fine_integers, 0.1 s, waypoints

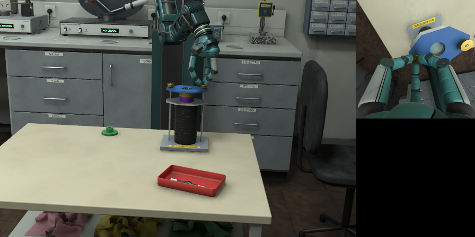R 409 380 244, 0 0 -100, -39 -92 0, 14, tips 0 -15 153, 13 8 153, -13 8 153. Base. Camera 1868 1031 602, -85 -44 -30, -46 89 3
40891,37966,24371,30744,-6270,-42,1404,0,-1538,15264,1341,774,15266,-1306,754,15292,0,0,0

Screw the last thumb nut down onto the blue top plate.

41045,38002,24543,30316,8089,6,1444,0,-1529,15275,1284,799,15202,-1276,695,15260,-46,0,12
